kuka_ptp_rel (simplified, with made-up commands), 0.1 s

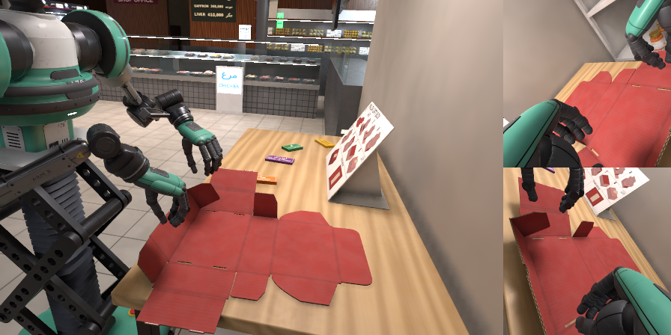R joints 4 37 -20 132 36 -76 3, 378 -118 114, 0 0 -100, 79 62 0, 2, tips 15 38 124, 21 55 126, 4 55 125, -12 56 122, -27 58 109. L joints 3 41 -27 139 19 -66 23, 384 92 142, 18 -9 -98, -87 46 -20, 41, tips 15 -19 124, 21 -75 125, 4 -75 125, -13 -76 122, -27 -78 109. Torso joints 302. Base. Camera 649 -659 487, -15 91 -39, 98 18 4

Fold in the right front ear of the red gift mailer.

R: PTP_REL {A1 -2.00, A2 3.90, A3 2.63, A4 0.32, A5 7.66, A6 1.37, A7 -7.58}
L: PTP_REL {A1 -2.02, A2 -4.22, A3 -3.90, A4 -0.13, A5 -9.97, A6 -3.47, A7 4.62}
L: GRIP(41.2)
